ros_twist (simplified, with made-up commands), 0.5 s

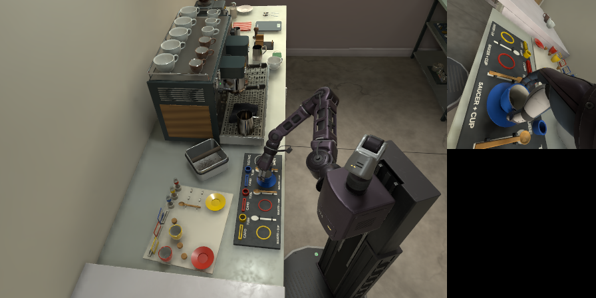R 192 -387 30, -1 1 -100, 80 60 0, 57, tips 12 4 105, 20 74 106, 5 73 105, -9 36 47, -18 35 43. Base. Camera 539 436 1208, -12 -66 -74, -96 27 -8

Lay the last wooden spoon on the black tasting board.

twist: {linear: {x: 0.000, y: 0.001, z: 0.001}, angular: {x: 0.00, y: 0.00, z: 0.00}}
gripper: {position: 0.072}
thumb: {thumb_x: 0.000, thumb_y: -0.005, thumb_z: 0.000}
index: {index_x: 0.000, index_y: 0.006, index_z: 0.000}
middle: {middle_x: 0.000, middle_y: 0.005, middle_z: 0.000}
ring: {ring_x: 0.000, ring_y: -0.002, ring_z: 0.010}
little: {little_x: -0.001, little_y: -0.002, little_z: 0.009}
cmd_vel: {linear: {x: 0.000, y: 0.000}, angular: {z: 0.000}}
